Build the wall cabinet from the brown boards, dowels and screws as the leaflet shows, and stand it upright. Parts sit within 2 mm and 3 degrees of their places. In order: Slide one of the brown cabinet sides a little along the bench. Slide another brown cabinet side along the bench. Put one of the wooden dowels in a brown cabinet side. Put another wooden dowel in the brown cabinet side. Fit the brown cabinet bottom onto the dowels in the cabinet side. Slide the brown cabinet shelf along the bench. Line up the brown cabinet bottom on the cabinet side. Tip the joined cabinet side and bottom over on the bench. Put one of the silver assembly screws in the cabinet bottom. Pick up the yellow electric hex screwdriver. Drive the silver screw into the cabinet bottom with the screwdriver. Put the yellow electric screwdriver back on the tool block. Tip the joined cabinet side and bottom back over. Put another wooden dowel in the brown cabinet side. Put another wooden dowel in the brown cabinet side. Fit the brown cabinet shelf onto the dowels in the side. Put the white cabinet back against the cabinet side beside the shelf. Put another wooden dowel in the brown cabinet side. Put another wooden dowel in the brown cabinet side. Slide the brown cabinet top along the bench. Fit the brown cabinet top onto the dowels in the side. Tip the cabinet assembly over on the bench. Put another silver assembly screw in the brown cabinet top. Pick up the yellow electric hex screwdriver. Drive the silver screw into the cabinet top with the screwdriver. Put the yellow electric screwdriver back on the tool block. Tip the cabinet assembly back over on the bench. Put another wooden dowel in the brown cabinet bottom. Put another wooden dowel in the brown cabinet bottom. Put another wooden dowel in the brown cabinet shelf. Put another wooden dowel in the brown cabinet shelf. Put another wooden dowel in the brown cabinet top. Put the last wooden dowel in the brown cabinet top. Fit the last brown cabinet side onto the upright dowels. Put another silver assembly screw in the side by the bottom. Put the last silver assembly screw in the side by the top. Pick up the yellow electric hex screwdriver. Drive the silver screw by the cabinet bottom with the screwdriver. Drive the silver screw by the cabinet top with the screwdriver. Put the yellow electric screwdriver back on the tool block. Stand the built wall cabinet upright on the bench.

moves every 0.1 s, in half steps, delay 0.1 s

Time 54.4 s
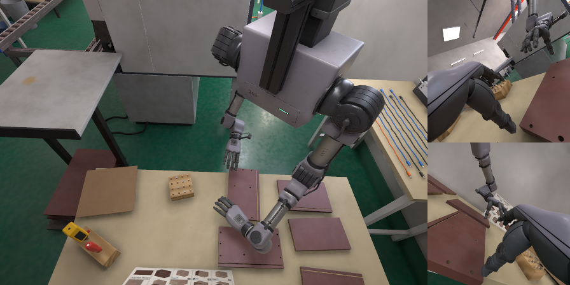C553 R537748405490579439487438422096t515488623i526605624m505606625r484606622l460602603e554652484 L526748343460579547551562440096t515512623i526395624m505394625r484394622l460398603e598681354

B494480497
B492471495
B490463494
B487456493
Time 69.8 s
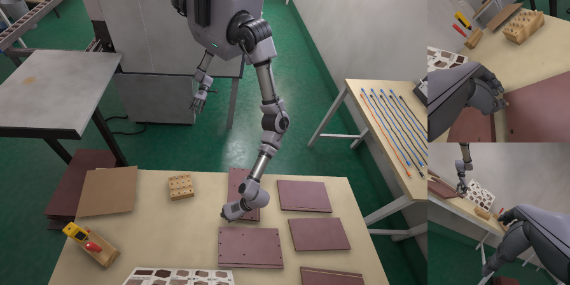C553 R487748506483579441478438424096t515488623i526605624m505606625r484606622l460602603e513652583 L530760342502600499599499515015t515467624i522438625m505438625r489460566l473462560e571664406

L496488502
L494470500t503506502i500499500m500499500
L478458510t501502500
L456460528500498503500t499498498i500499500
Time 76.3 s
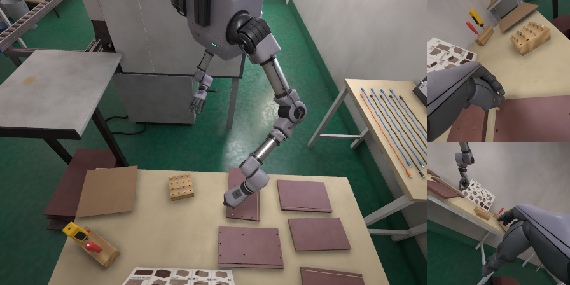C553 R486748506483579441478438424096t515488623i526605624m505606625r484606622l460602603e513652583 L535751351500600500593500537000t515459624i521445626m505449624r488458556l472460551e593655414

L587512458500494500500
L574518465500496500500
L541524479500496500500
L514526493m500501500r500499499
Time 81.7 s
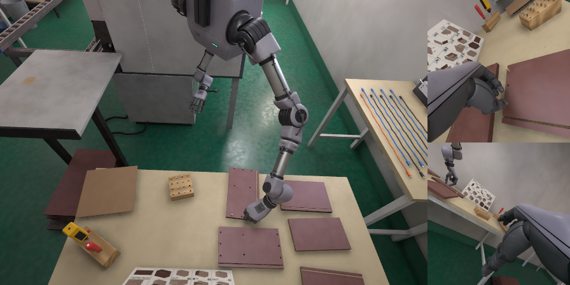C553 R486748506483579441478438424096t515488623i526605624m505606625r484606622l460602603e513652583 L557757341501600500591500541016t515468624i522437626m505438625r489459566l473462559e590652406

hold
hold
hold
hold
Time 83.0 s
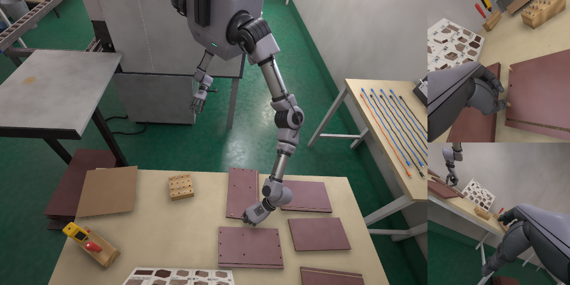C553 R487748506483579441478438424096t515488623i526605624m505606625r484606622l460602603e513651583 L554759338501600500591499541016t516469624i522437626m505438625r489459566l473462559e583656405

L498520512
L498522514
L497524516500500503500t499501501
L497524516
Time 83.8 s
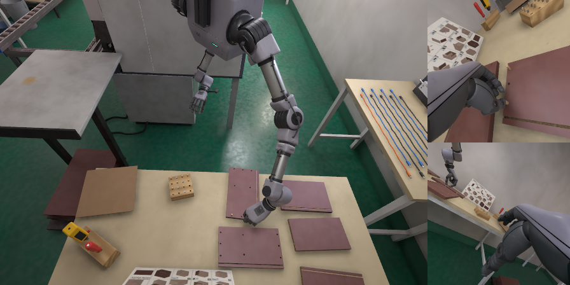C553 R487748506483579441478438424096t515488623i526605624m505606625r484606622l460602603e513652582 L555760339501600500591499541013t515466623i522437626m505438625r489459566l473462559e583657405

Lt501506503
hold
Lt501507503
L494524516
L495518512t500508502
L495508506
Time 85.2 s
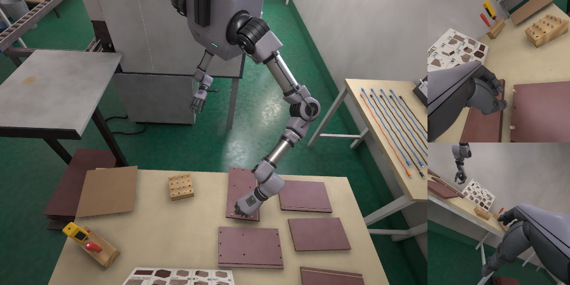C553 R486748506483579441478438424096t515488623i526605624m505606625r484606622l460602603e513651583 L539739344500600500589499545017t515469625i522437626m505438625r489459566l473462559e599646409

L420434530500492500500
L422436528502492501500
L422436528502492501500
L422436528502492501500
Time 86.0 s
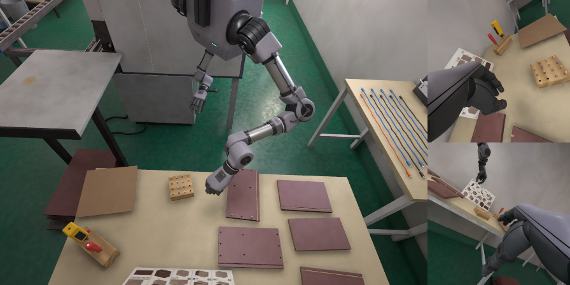C553 R486748506482579441478438424096t515488623i526605624m505606625r484606622l460602603e513652583 L505711357500600501583499555017t515469625i522437626m505438625r489459566l473462559e593655415

L422436528500494500500
L422434528500494500500
L423436527500494500500
L422436528500492500500
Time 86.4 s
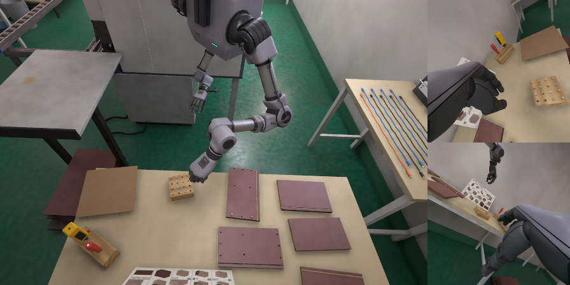C553 R486748506482579441478438424096t515488623i526605624m505606625r484606622l460602603e513651583 L488697363500600501580500560016t515469625i522437626m505438625r489459566l473462559e572671422

L420436530501492498500
L423436529501494498500
L437446523500496500500
L456464515500496500500
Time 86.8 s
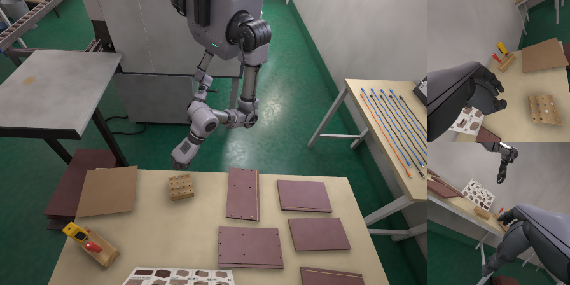C553 R486748506482579441478438424096t515488623i526605624m505606625r484606622l460602603e513652583 L473683369499600501577500564016t515469625i522437626m505438625r489459566l473462559e539679431

L475480508
L492494504
hold
hold
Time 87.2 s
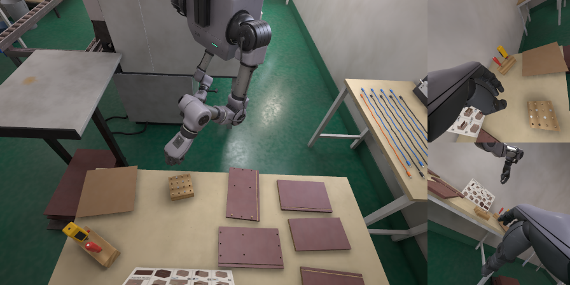C553 R486748506483579441478438424096t515488623i526605624m505606625r484606622l460602603e513652583 L470681370500600501576500565016t515469625i522437626m505438625r489459566l473462559e531679433

hold
B496503501
B488507503
B479511506
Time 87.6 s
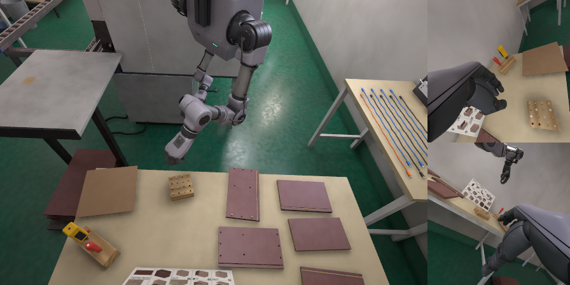C553 R488748506483579441478438424096t515488623i526605624m505606625r484606622l460602603e515652583 L472681370499600501576500565016t515469625i522437626m505438625r489459566l473462559e534679434

B471515508
B463519510
B456523511
B451526513
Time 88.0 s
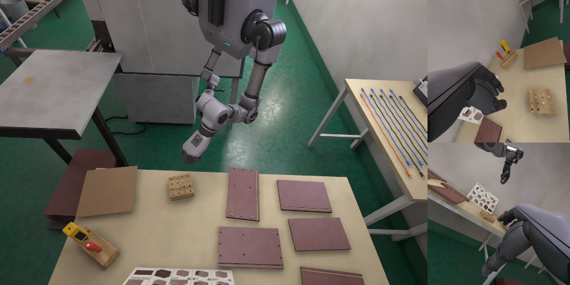C553 R505748510485579440480439424096t515488623i526605624m505606625r484606622l460602603e530652587 L493681373499600501574500567016t515469625i522437626m505438625r489459566l473462559e553679438

B446528514
B441530515
B439532516
B438532516
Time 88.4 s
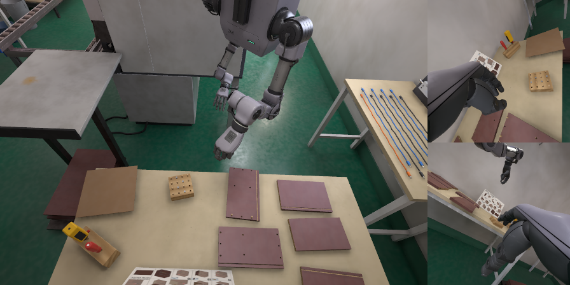C553 R532748516487579440484439423096t515488623i526605624m505606625r484606622l460602603e553652594 L526681378499600501571500570016t515469625i522437626m505438625r489459566l473462559e582679446

B439531516
B440531516
B443530515
B446528514
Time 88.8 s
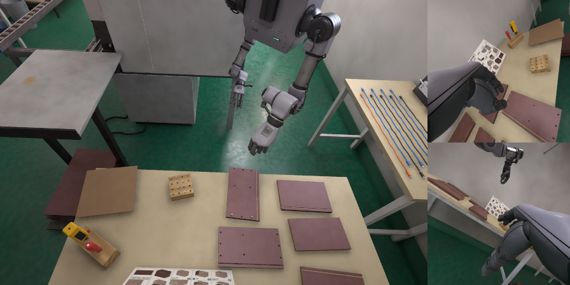C553 R559748523490579439487439422096t515488623i526605624m505606625r484606622l460602603e577652602 L560681386499600501568500573016t515469625i522437626m505438625r489459566l473462559e613679456

B452524513
B458521511
B465519509
B473515507
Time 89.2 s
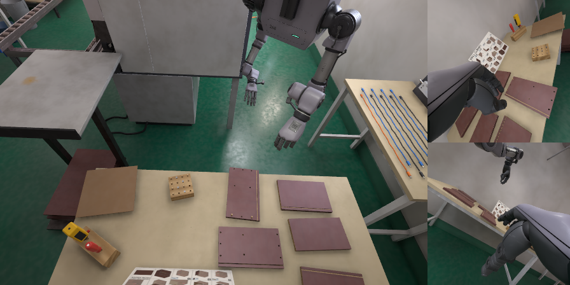C553 R579748530492579439490439422096t515488623i526605624m505606625r484606622l460602603e593652609 L584681392499600501565500576016t515469625i522437626m505438625r489459566l473462559e635679465

B481510505
B490505503
hold
hold
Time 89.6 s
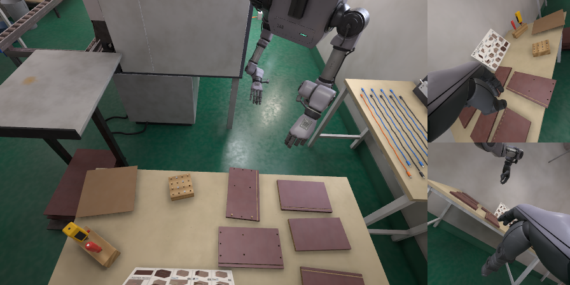C553 R585748532493579439491439422096t515488623i526605624m505606625r484606622l460602603e598652611 L591681394499600501565500576016t515469625i522437626m505438625r489459566l473462559e641679467

hold
hold
L500500500
hold
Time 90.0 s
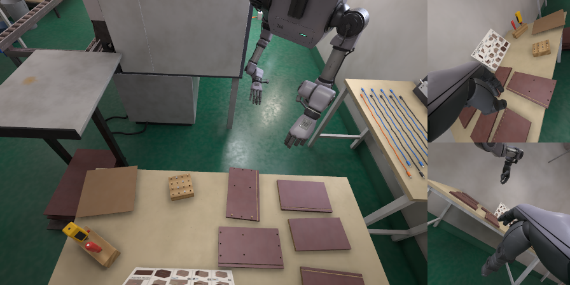C553 R584748531493579439491438422096t515488623i526605624m505606625r484606622l460602603e598652611 L591681394499600501565500576016t515469625i522437626m505438625r489459566l473462559e641679467

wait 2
R500502500 L500502500
R500510500e500510500 L500510500e500510500
R500522500e500522500 L500522500e500522500
R500534500e500534500 L500534500e500534500
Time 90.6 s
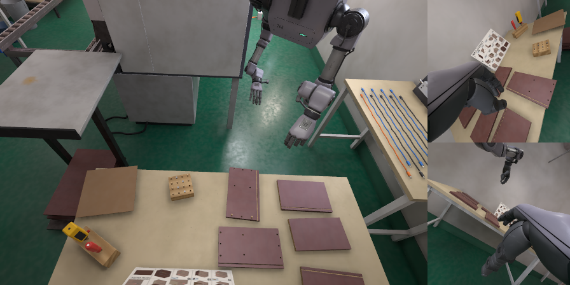C553 R584749531493579439491439422096t515488623i526605624m505606625r484606622l460602603e598654611 L591682394499600501565500576016t515469625i522437626m505438625r489459566l473462559e641681467

R500544500e498542499 L500544500e502540501
R500552500e497550495 L500552500e503544505
R500546500e498546496 L500548500e502542504
R500542500e500542500 L500542500e502542501
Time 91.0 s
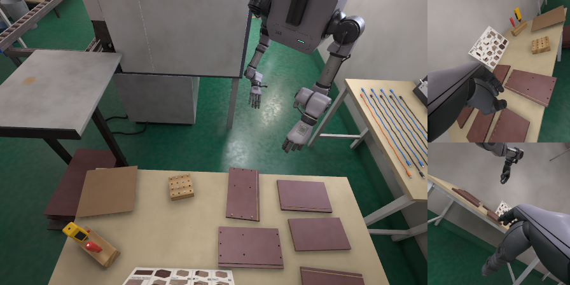C553 R584759532493579439491439422096t515488623i526605624m505606625r484606622l460602603e597664610 L591693394499600501565500576016t515469625i522437626m505438625r489459566l473462559e642691468

R500538500e502540501 L500538500e500540500
R500542500e500542500 L500542500e500542500
R500542500e500542500 L500542500e500542500
R500542500e500542500 L500542500e500542500
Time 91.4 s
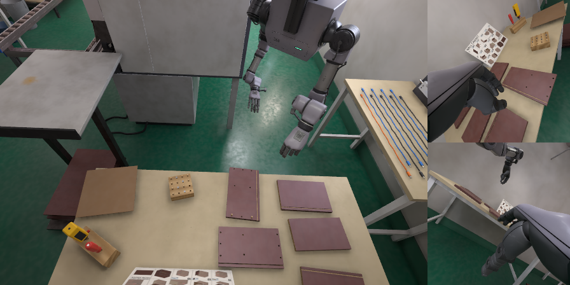C553 R584768532493579439491439422096t515488623i526605624m505606625r484606622l460602603e597673610 L591701394499600501565500576016t515469625i522437626m505438625r489459566l473462559e642700468

R500542500e500542500 L500542500e500542500
R500542500e500542500 L500542500e500542500
R500540500e500540500 L502540501e500542500
R500538500e502538501 L500538500e500540500
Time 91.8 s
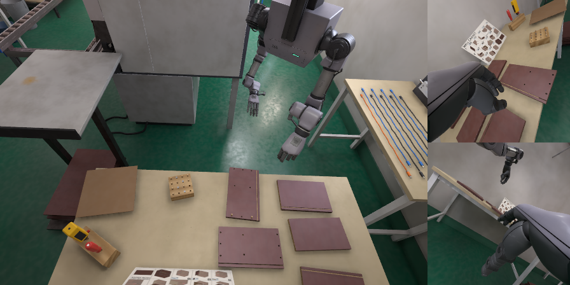C553 R584777531493579439491438422096t515488623i526605624m505606625r484606622l460602603e597682610 L591711394499600501565500576016t515469625i522437626m505438625r489459566l473462559e642709468

R500538500e502538501 L500540500e500540500
R500540500e500540500 L500540500e500540500
R500540500e500540500 L500540500e500540500
R500536500e502538501 L500536500e498540499
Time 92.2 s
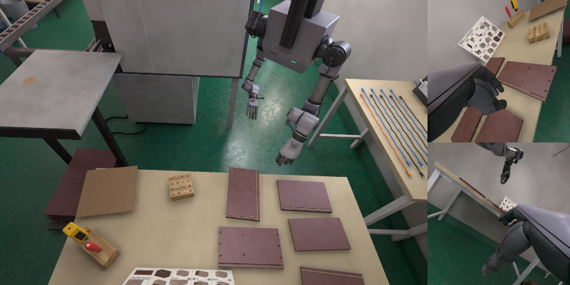C553 R584786532493579439491439422096t515488623i526605624m505606625r484606622l460602603e597690610 L591719394499600501565500576016t515469625i522437626m505438625r489459566l473462559e642717468

R500528500e505532507 L500528500e495540493
R500518500e505520507 L500518500e495528493
hold
hold
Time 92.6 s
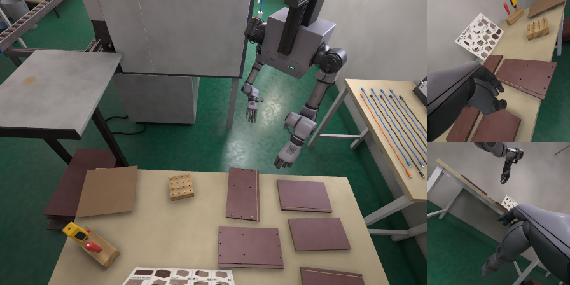C553 R584791531493579439491438422096t515488623i526605624m505606625r484606622l460602603e598695611 L591724394499600501565500576016t515469625i522437626m505438625r489459566l473462559e641723467

hold
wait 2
L500500500i500499500
Lt500507501i501490502m500495501r500501503l500500501
Lt500522503i502475503m500482503r501503519l501502511
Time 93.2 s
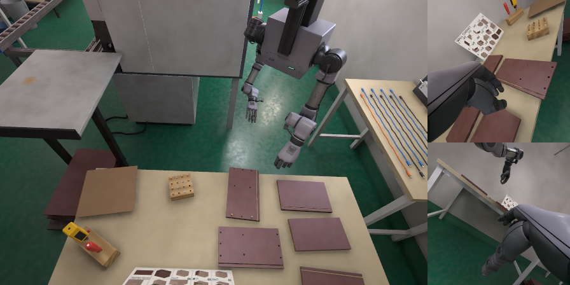C553 R584791531493579439491438422096t515488623i526605624m505606625r484606622l460602603e598695611 L591724394499600501565500576020t515470625i522434626m505437626r489460566l473462559e641723467

Lt500535500i503465500m500467502r499481546l499494534
Lt500534496i503469496m500466499r496446551l494465547
Lt500522496m500475497r495435532l488439531
Lr497461509
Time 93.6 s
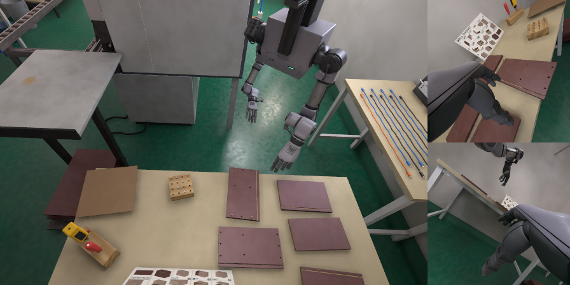C553 R584791531493579439491438422096t515488623i526605624m505606625r484606622l460602603e598695611 L591724394499600501565500576096t515509624i526397625m505399626r486413624l467429610e641723467

Lr498482498l494473495
Lr499492498l498489495
L507506495500496500500l499493497
L525520479504488498500
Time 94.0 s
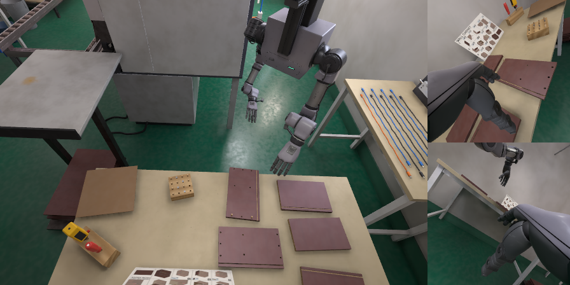C553 R584791531493579439491438422096t515488623i526605624m505606625r484606622l460602603e598695611 L591725394499600501564500577096t515512623i526396625m505394625r484394621l461399604e642723467

L544534464507480498500l500499500
L561544449508472496500
L569550443509468495500
L571554440509466495500
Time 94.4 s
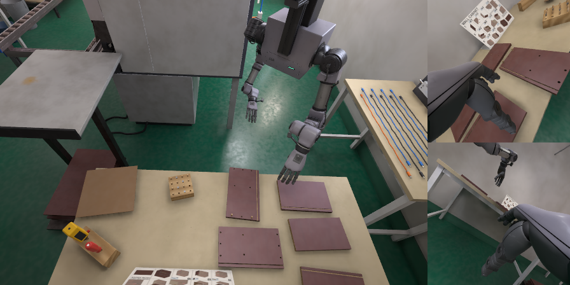C553 R584791531493579439491438422096t515488623i526605624m505606625r484606622l460602603e598695611 L603734384501600508548493587096t515512623i526396625m505394625r484394621l460399604e658721459

L571552440508466496500
L569552443508466496500
L572554443509466495500
L571554440509466495500
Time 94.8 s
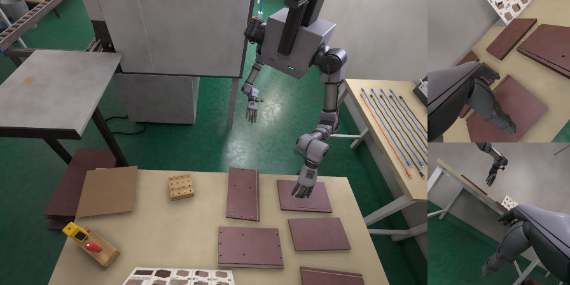C553 R584791531493579439491438422096t515488623i526605624m505606625r484606622l460602603e598695611 L618745372502599515524485596096t515512623i526396625m505394625r484394621l460399604e670715451

L566548443507468495500
L554540454505474497500
L537528471504484498500
L517514486501492498500
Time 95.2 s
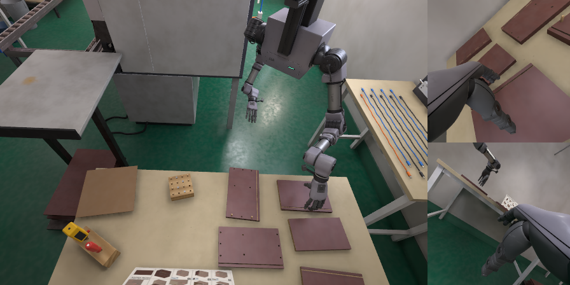C553 R584791531493579439491438422096t515488623i526605624m505606625r484606622l460602603e598695611 L629754362500598521506479598096t515512623i526396625m505394625r484394621l460399604e673711445

hold
hold
hold
hold
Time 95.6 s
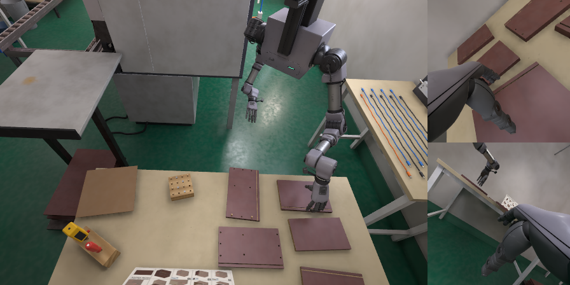C553 R584791531493579439491438422096t515488623i526605624m505606625r484606622l460602603e598695611 L630754361500598521504479598096t515512623i526396625m505394625r484394621l460399604e673712445

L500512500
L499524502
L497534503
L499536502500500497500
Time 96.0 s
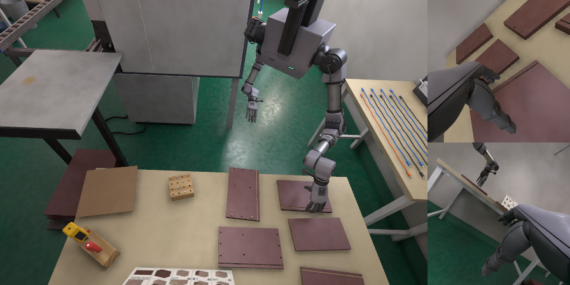C553 R584791531493579439491439422096t515488623i526605624m505606625r484606622l460602603e598695611 L630759361500598521504479598096t515512623i526396625m505394625r484394621l460399604e672713447

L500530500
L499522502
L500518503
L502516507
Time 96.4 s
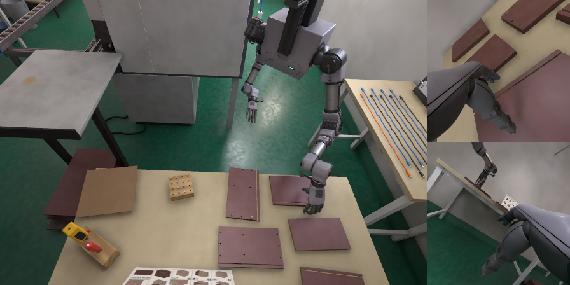C553 R584791531493579439491438422096t515488623i526605624m505606625r484606622l460602603e598695611 L630764362502598521504479598096t515512623i526396625m505394625r484394621l460399604e669714448

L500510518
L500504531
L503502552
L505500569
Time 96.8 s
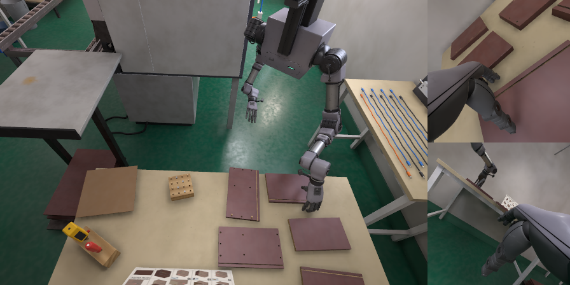C553 R584791531493579439491438422096t515488623i526605624m505606625r484606622l460602603e598695611 L630765368502598520504480598096t515512623i526396625m505394625r484394621l460399604e672716453

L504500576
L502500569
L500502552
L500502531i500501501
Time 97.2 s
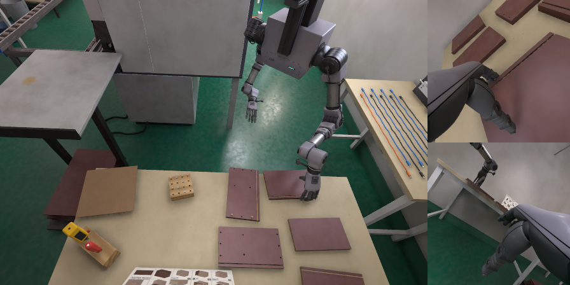C553 R584791531493579439491439422096t515488623i526605624m505606625r484606622l460602603e598695611 L631765382502598520504480598096t515512623i526393624m505394625r484394621l460399604e678717464

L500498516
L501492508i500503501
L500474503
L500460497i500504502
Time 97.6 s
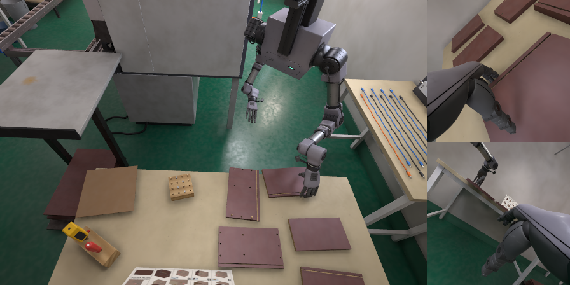C553 R584791531493579439491439422096t515488623i526605624m505606625r484606622l460602603e598695611 L631763385502598521504479598096t515512623i526393624m505394625r484394621l460399604e680716465

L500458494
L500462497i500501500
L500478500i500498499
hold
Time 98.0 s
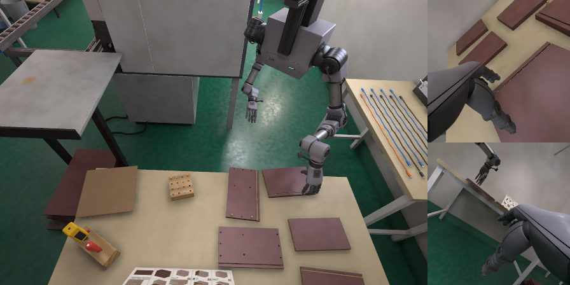C553 R584791531493579439491438422096t515488623i526605624m505606625r484606622l460602603e598695611 L631755384502598520504480598096t515512623i525399626m505394625r484394621l460399604e682715462

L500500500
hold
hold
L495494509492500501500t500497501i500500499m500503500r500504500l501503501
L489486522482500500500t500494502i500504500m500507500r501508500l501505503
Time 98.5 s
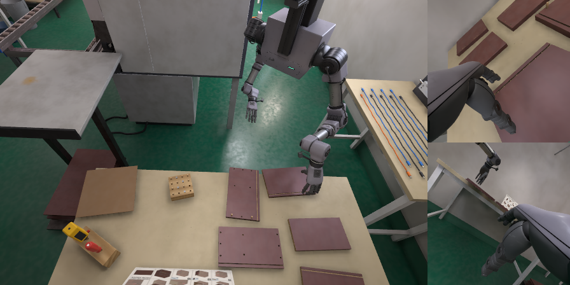C553 R584791531493579439491438422096t515488623i526605624m505606625r484606622l460602603e598695611 L631755384502598520504480598096t515512623i525399626m505394625r484394621l461399604e682715463

L485480534472498500500t500491501i499506499m500510500r501510500l501507503
L483476538467496499500t500489501i500505499m500510500r501511500l501507503
L482474540467496499500t500490500i500503498m500510500r501510500l502508503
L482474540466498500500t500491500i500504499m500510500r501510500l502508502
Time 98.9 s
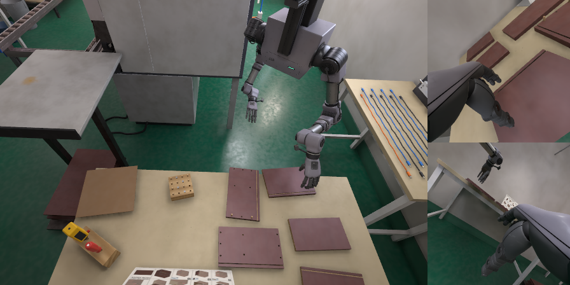C553 R584791532493579439491439422096t515488623i526605624m505606625r484606622l460602603e598695611 L628750391502600499502501600078t515500625i525408626m505406625r485407621l463408608e676720481

L482478540466498500500t500491500i499507500m500511500r501510500l502509501
L483484538467496499500t500490500i499509500m500511500r501511500l502509500
L483490538464496499500t500491500i499510500m500510500r500505500l501504500
L481496539464496499500t500491500i499510500m500505500r500505500l501503500
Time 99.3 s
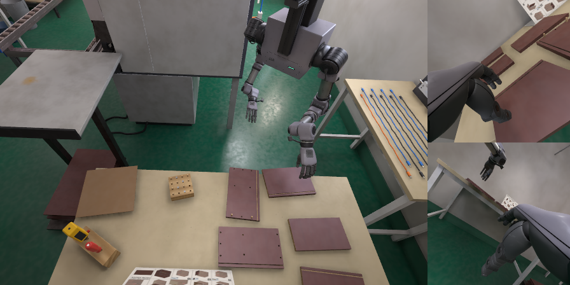C553 R584791531493579439491439422096t515488623i526605624m505606625r484606622l460602603e598695611 L624745398503597474500526597056t515489625i524417626m505420625r486420621l465421610e666721503

L482504540464498499500t500498500i500504500m500504500r500504500l501503500
L483512538464498499500t500498500i500503500m500502500
L483522538466498500500t500498499i500503499
L481530539466498500500t500493498i500505499m500502499
